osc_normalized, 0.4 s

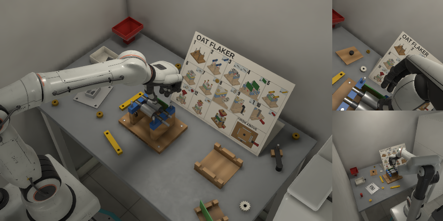R 557 -63 1023, 2 0 -100, 100 2 2, 28, tips 21 37 178, 33 86 178, 9 87 178, -14 58 87, -31 56 80. Base. Camera -110 -724 2101, 45 43 -78, 67 -74 -2

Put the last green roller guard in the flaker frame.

[-0.265, -0.497, 0.127, -0.001, 0.009, -0.134, 0.72, 0.000, 0.037, -0.004, 0.006, -0.001, 0.000, 0.000, 0.000, 0.000, 0.000, 0.006, 0.026, 0.004, -0.001, 0.011, 0.000, 0.000, 0.000]
